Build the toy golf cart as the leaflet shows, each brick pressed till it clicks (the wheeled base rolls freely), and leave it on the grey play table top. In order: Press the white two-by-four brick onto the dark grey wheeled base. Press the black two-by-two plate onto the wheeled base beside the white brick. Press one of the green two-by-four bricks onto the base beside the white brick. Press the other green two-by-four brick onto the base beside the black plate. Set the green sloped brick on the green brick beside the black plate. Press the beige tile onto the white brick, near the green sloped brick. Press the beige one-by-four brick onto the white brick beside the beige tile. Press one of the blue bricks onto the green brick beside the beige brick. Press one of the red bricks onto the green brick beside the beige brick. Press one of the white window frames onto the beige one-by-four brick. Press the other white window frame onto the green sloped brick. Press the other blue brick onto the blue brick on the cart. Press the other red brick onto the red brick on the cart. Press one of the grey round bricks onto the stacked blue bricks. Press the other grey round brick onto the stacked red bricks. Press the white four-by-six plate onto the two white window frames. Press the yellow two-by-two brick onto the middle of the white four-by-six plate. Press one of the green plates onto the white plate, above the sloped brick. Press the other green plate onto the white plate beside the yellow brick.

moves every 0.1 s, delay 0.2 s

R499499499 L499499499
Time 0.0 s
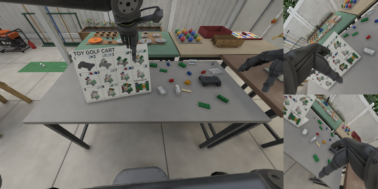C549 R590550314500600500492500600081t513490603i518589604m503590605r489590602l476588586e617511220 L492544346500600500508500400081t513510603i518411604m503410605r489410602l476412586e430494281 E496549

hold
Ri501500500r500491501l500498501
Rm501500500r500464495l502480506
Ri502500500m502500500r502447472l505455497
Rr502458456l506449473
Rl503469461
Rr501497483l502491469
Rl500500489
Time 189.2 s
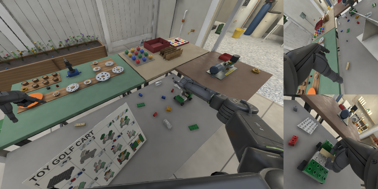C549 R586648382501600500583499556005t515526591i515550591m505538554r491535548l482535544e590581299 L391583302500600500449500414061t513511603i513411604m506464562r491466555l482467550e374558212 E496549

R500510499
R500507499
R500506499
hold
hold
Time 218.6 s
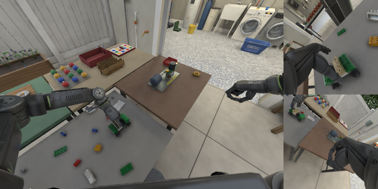C549 R599583318500600500436500577000t514533590i517542591m506537557r492535550l482534546e629544229 L458640319502600501425501566081t513510603i520411604m505410605r492466555l483467550e398564287 E496549

L485481485500479500500t500485501i500512501m500512500
L484481483500478500500t500488500i500513500m500512500
L484481484500477500500t500489500i500512500m500512500
L485481485499477500500t500488500i500512500m500512500
L485483486499477500500t500492500i500512500m500512500e477487468
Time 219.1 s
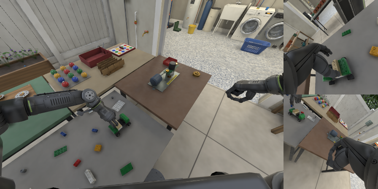C549 R599583318500600500436500577000t514533590i517542591m506537557r492535550l482534546e630544229 L453633313501600502408500540051t513492605i520428605m505427605r492466555l483467550e387559276 E496549

L485484486499477500500t500494500i500510500m500511500e480487469
L485487487500478499500t500497500i500505500m500505500
L485488489500478499500t500497500i500503500m500504500
L485490490500478500500t500500499i500501500m500501500
L485492492499477500500t501492498i500505499m500505499r500500499l500500499
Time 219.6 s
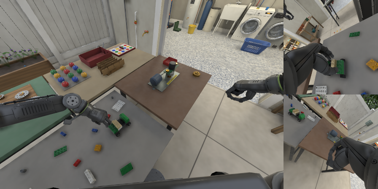C549 R599583319500600500436500577000t514533590i517542591m506537557r492535550l482534546e630544229 L446626308501600502400501506031t513483605i520440605m505439605r492466555l483467550e378554262 E496549

L485494493499477500500t500498500i501500500m500501500r499500500l500501500
L485497494500477500500t500494499i500503499m500503499
L484499495500478500500t499502501i500498501m500498501r500500501
L485500496500478500500
L485502498500478500500
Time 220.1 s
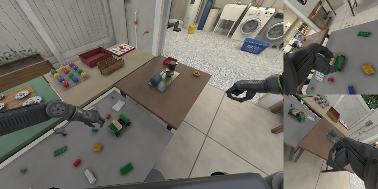C549 R599583319500600500436500577000t514533590i517542591m506537557r492535550l482534546e630544230 L440625305500600502403501475024t513478604i520443605m505442605r491466555l482468550e374553248 E496549

L485504499500477500500t500501500i500499500
L485506500500477500500
L485508501500477500500l500499500
L485510503500478500500
L485512504500478500500
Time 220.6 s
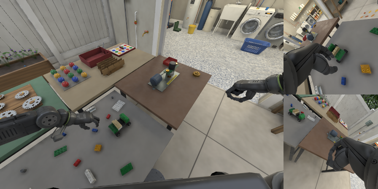C549 R599583319500600500436500577000t514533590i517542591m506537557r492535550l482534546e630544230 L433627306500600501419500441029t512481604i520440606m505440606r492466556l482467550e372553240 E496549

L484514505500477500500
L484516506500477500500
L484518507500477500500
L485519508500477500500
L485520509500477500500
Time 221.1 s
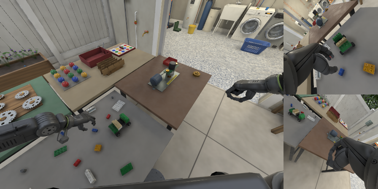C549 R599583319500600500436500577000t514533590i517542591m506537557r492535550l482534546e630544230 L427633308499600500440500420029t512481604i520440606m505440606r492466556l482467550e372555238 E496549

L485520510500477500500
L485521510500477500500e502505513
L485521510501477500500
L485519509501478499500
L486518508501480499500
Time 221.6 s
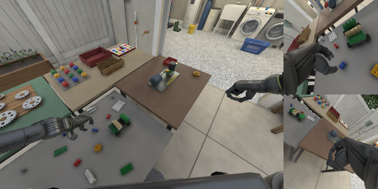C549 R599583319500600500436500577000t514533590i517542591m506537557r492535550l482534546e630544230 L420644313500600500474500403029t512481604i520440606m505440606r492466556l482467550e373558242 E496549

L491512505500486500500
hold
L499501500
L500499500
hold
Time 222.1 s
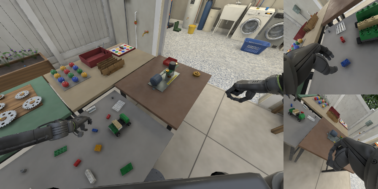C549 R599583319500600500436500577000t514533590i517542591m506537557r492535550l482534546e630544230 L417648315500600500489500401029t512481604i520440606m505440606r492466556l482467550e374560245 E496549

L501501499
L506509498500502500500
L512517496500504500500
L514522496500505500500
L513522496501504499500
L508520497
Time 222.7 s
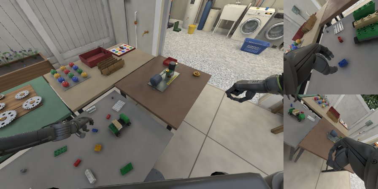C549 R599583319500600500436500577000t514533590i517542591m506537557r492535550l482534546e630544230 L421653314500600500485500401029t512481604i520440606m505440606r492466556l482467550e375563248 E496549

L505518498
L502516498
L501513499
L500508499
L500504499
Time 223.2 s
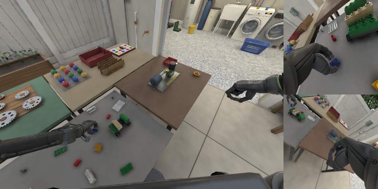C549 R599583319500600500436500577000t514533590i517542591m506537557r492535550l482534546e630544230 L423660314500600501484501401029t512481604i520440606m505440606r492466556l482467550e377568251 E496549

hold
Lt500498500i500504499m500504499
Lt500496500i500506499m500506499
Lt500496500i500505500
Lt500496500i500504500m500504500
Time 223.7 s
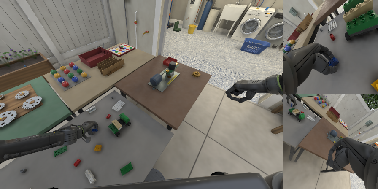C549 R599583319500600500436500577000t514533590i517542591m506537557r492535550l482534546e630544230 L423661314500600501484501401022t513478604i520445605m505445605r492466556l482467550e377569251 E496549

Lt500496500i500504500m500504500
Li500505500m500504500
Lt500496500i500504500m500504500
Lt500501500i500501500m500504500
Lt500495499i499502499m500501499r500500499
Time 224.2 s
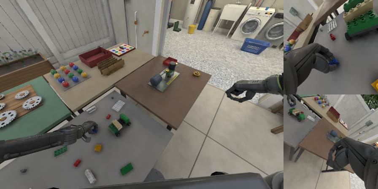C549 R599583319500600500436500577000t514533590i517542591m506537557r492535550l482534546e630544230 L423661314500600501484501401014t513475605i520449605m505449605r492466556l482467550e377569251 E496549

Lt501489497i499504498m500503498r500500498l500500498
Lt502484495i499506498m500505497r500500497
Ll501500498
Li499507498m500507497r500500498l501500498
Lt501487496r500500498
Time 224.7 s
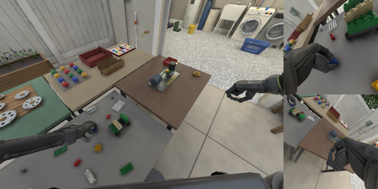C549 R599583319500600500436500577000t514533590i517542591m506537557r492535550l482534546e630544230 L423661314500600501484501401011t513473604i520449605m505449605r492466553l482467548e377568251 E496549

Lr500500498l500500498
hold
L500497499500501500500r500500498l500500498
L500487499500504500500
L500475497500508500500r500500498l500499498
L502468493500514500500
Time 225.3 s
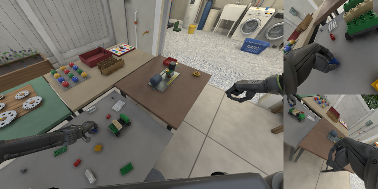C549 R599583319500600500436500577000t514533590i517542591m506537557r492535550l482534546e630544230 L423660313500600501483501402011t513473604i520450605m506450605r492466550l482467545e377568251 E496549

L504467488500518500500
L506471483500520500500r500499499l500499499
L507474480500520500500
L508478479500519500500
L508480479499518500500
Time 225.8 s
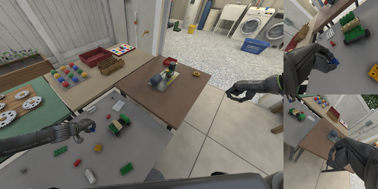C549 R599583319500600500436500577000t514533590i517542591m506537557r492535550l482534546e630544230 L424648309500600501462500408011t513473604i520450605m506450605r492466548l482465543e373559244 E496549

L508482480499517500500r499499499
L508482481500516500500
L508483481500516499500
L507483481500516499500
L507483480500516500500
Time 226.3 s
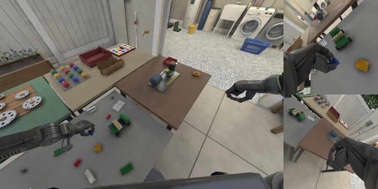C549 R599583319500600500436500577000t514533590i517542591m506537557r492535550l482534546e630544230 L428640301500600500439500421011t513473604i520450605m506450605r491465547l482465543e372555235 E496549

L508482480500517500500
L509482480500518500500
L510482481500520500500
L510483482500522499500
L510484484499523499500
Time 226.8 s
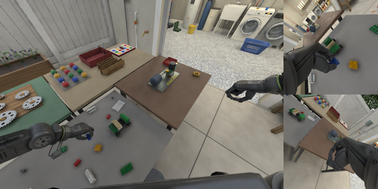C549 R599583319500600500436500577000t514533590i517542591m506537557r492535550l482534546e630544230 L431632293500600501421500438011t513473604i520450605m506450605r491465547l482465543e372554228 E496549

L510486487500523499500
L510489490500523500500
L510492495500522500500
L510495498500522500500
L510498503500522500500
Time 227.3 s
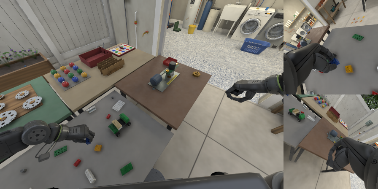C549 R599583319500600500436500577000t514533590i517542591m506537557r492535550l482534546e630544230 L436626287501600500405501468011t513473604i520450605m506450605r491465547l482465543e372553229 E496549

L510501506499523500500
L509504509499523500500
L509506513500523500500
Rt501501499 L509509516500522500500
L509512520500522500500
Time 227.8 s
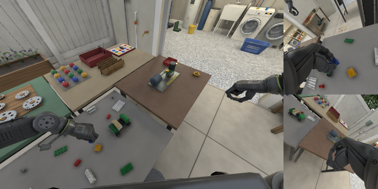C549 R599583319500600500436500577000t514533590i517542591m506537557r492535550l482534546e630544230 L440626290501600499400501502011t513473604i520450605m506450605r491465547l482465543e373553243 E496549

L509515523500522500500
L509517527501523500500
L509519528501523500500
L508519530500523500500
L508519530500522500500
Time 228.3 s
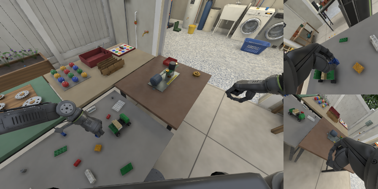C549 R599583319500600500436500577000t514533590i517542591m506537557r492535550l482534546e630544229 L444632299501600499406501535011t513473604i520450605m506450605r491465547l482465543e380556264 E496549

L508519529500522500500e530511541
L508517526501520500500e530509537
L507515522501517500500e527506530
L504509514501511500500e519503520
hold
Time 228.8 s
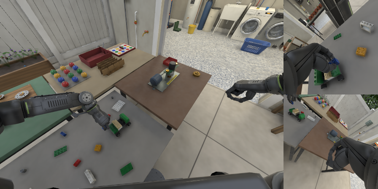C550 R599583318500600500436500577000t514533590i517542591m506537557r492535550l482534546e629544229 L448641313501600498424502565011t513473604i520450605m506450605r491465547l482465543e392561281 E496549

hold
Rt501502499
hold
hold
Rt500502499
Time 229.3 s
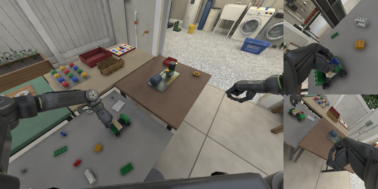C549 R599583318500600500436500577000t514533590i517542591m506537557r492535550l482534546e629544229 L448642315500600499427501569011t513473604i520450605m506450605r491465547l482465543e394561284 E496549

L502502502500499500500
L505505506501498500500
L506509507
L504512505501498500500
L502511502
L500508501
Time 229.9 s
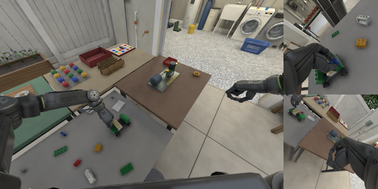C549 R599583318500600500436500577000t514533590i517542591m506537557r492535550l482534546e629544229 L450645317500600500426501567011t513473604i520450605m506450605r491465547l482465543e396563285 E496549

L500505501
L500502501
Ri500498499 L501501501
L500501500
L500502499
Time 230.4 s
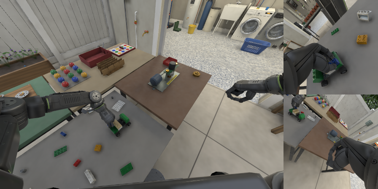C549 R599583318500600500436500577000t514533590i517542591m506537557r492535550l482534546e629544229 L450647318500600500426501567011t513473604i520450605m506450605r491465547l482465543e397565286 E496549

L500502498
hold
hold
L500503498
L500505498
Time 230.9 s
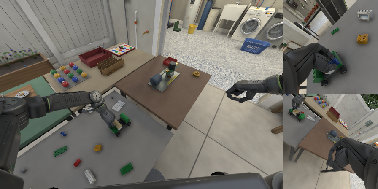C549 R599583318500600500436500577000t514533590i517542591m506537557r492535550l482534546e629544229 L450648318500600500426500567011t513474604i520450605m506450604r491465547l482465543e398565286 E496549

L500506499
hold
Lt502485495i500504499m499504499r500499500
hold
hold
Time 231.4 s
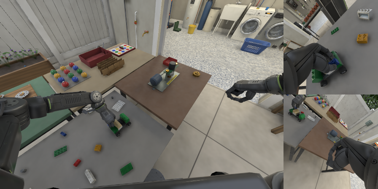C549 R599583318500600500436500577000t514533590i517542591m506537557r492535550l482534546e629544229 L450649318500600500426500567011t513474604i520451605m506451604r491465547l482465543e398566286 E496549

L499503498t502482494i498507498m499507497
L499505498t503474489i497511496m499511495
L499506498t504472488i497512495m499512494
L499507499i498513495
Lt505472487
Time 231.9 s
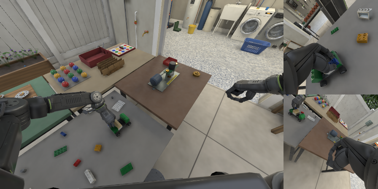C549 R599583318500600500436500577000t514533590i517542591m506537557r492535550l482534546e629544229 L450649318500600500426500567010t512473604i519451605m504451604r491464547l482465543e398566286 E496549

L499506499
L499503498
L499500498t503478492i498509497m501508497
L499499498t501492498i499503499m500503499
Lt500501500i500499500m499500500
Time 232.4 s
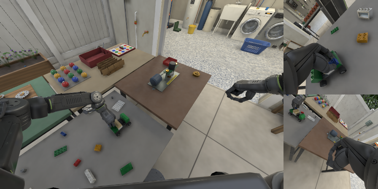C549 R599583319500600500436500577000t514533590i517542591m506537557r492535550l482534546e629544230 L450649318500600500426500567010t512473604i520451605m503451604r491464547l482465543e398566286 E496549

Lt500501500m499499500
Lt500501500i500498500m500498500
Lt500501500i500498500
Lt500505500i500493500m500494500r500501501l500501501
Lt501507500i500492500m501494500r500500503l500500502
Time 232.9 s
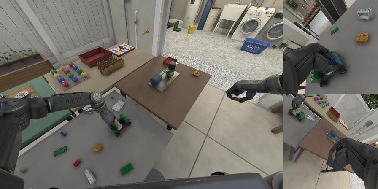C549 R599583318500600500436500577000t514533590i517542591m506537557r492535550l482534546e629544229 L450649318500600500426500567015t512476604i520449605m503449604r491464547l482465543e398566286 E496549

Lt501504500i500494500m502494501r500501503l500502504
Lr500503504l500501503
L499497499r500502503
L499483500500499500500r500501503l501500501e496489499
L499467502500497500500m500499500l501500501e491481496
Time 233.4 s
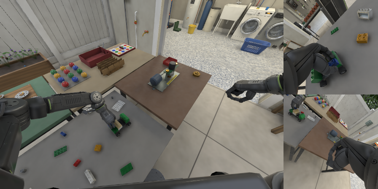C549 R599583318500600500436500577000t514533590i517542591m506537557r492535550l482534546e629544229 L450649318500600500426500567028t513481604i520441605m505441605r492467552l481467547e398566286 E496549

L496455510500491500500r500500502l500500501e488475494
L491453520500484500500l500500501e488477493
L485464535500481500500l500500501e497485500
L480480547500481500500r500499501l500500501e508495509
L478500553500481500500
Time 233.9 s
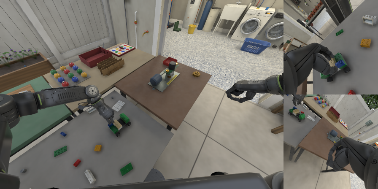C549 R599583318500600500436500577000t514533590i517542591m506537557r492535550l482534546e629544229 L449634323500600500418500557029t513481604i520441605m505440605r492467554l482467548e394557284 E496549

L480515551500480500500
L485529538500481500500l501500501
L490538523501484501500
L495539509501490501500
L497533502l500501500
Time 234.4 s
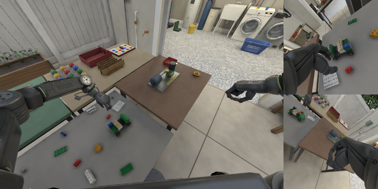C550 R599583318500600500436500577000t514533590i517542591m506537557r492535550l482534546e629544229 L440639343501600499404501529029t513481604i520441605m505440605r492466555l482467550e401564289 E496549

L499520499
hold
hold
hold
hold
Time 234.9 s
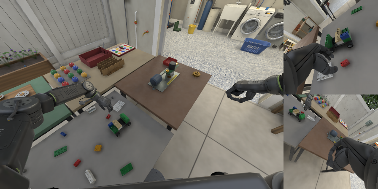C550 R599583318500600500436500577000t514533590i517542591m506537557r492535550l482534546e629544229 L440648344500600500403500525029t513481604i520441605m505440605r492466555l482468550e404569290 E496549

L498509493500502500500e502502502
L497518488500505500500
L497523486500506500500
L497522488500506500500
L498520492
L498519495
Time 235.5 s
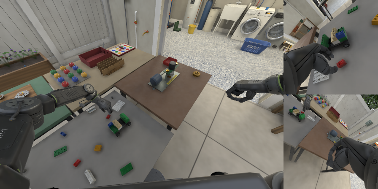C550 R599583318500600500436500577000t514533590i517542591m506537557r492535550l482534546e629544229 L439654341500600500405500531029t513481604i520441605m505440605r492466555l482468550e405572289 E496549

L499516497
L499513498
L499508499
hold
hold
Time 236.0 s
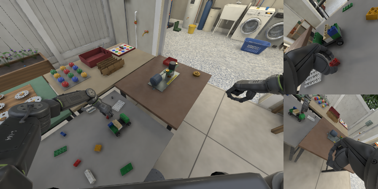C550 R599583318500600500436500577000t514533590i517542591m506537557r492535550l482534546e629544229 L439661339500600500405500533029t513481604i520441605m505440605r492466555l482468550e408576290 E496549

Lt500498500i500503500m500503500
Lt500496500i500505500m500505500
Lt500496500i500505500m500505500
Lt500496500i500505500m500505500
Lt500496500i500505500m500505500
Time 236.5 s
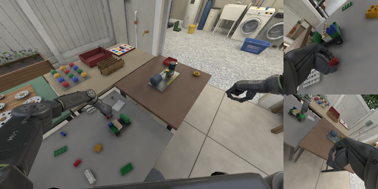C550 R599583318500600500436500577000t514533590i517542591m506537557r492535550l482534546e629544229 L439661339500600500405500533020t513478604i520446605m505445605r492466555l482468550e408577290 E496549

Li500505500m500505500
Lt500497500i500506500m500506500
Lt500501500i500503500m500501500
Lt500494498i499502498m500502498
Lt501487496i499504498m500504497r500500497l501499498
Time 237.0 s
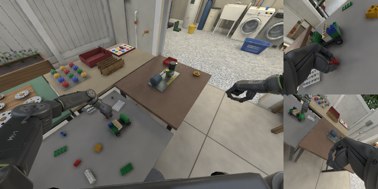C549 R599583318500600500436500577000t514533590i517542591m506537557r492535550l482534546e629544229 L439661340500600500405500533014t513477605i520451606m505450606r492466555l482468550e408577290 E496549

Lt502483495i499506498m500506497
Lt501486496l501500498
Li499508497m500507497r500500498l500500498
Lr500500498l500500498
Lm499507497r500500498l500500498
